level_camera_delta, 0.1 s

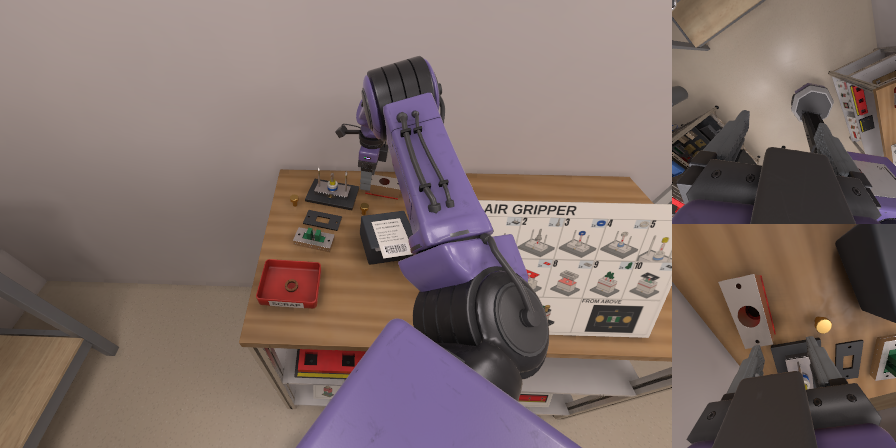R 93 589 681, 0 100 0, -26 0 -97, 62. L -544 161 -180, 0 100 0, 64 0 77, 94. Base. Head -50 49. Camera 670, 0 76 65, 100 0 0

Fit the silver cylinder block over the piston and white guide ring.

R549507524500500500500 L500500500 B500500500 E501500
